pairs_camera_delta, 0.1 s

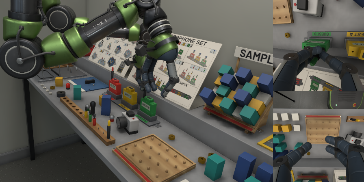R 59 -5 667, -8 93 36, -68 -31 66, 29, tips 0 -23 145, 12 22 146, -12 22 146. L 32 -15 1055, 9 99 7, -49 -2 87, 0, tips 0 9 145, 12 -1 143, -12 -12 148. Base. Camera 501, 8 -93 -36

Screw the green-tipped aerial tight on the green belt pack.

R: position x=+0 y=+0 z=+0 grip=-1 thumb thumb_x=+0 thumb_y=+0 thumb_z=+0 index index_x=+0 index_y=+1 index_z=+0 middle middle_x=+0 middle_y=-1 middle_z=+0 | L: position x=+0 y=-1 z=+4 rotation rx=-2.4 ry=+33.9 rz=+13.2 thumb thumb_x=+0 thumb_y=-9 thumb_z=-4 index index_x=+0 index_y=+1 index_z=+0 middle middle_x=+0 middle_y=+13 middle_z=-5 | base forward=+0 left=+0 turn_left=+0.0
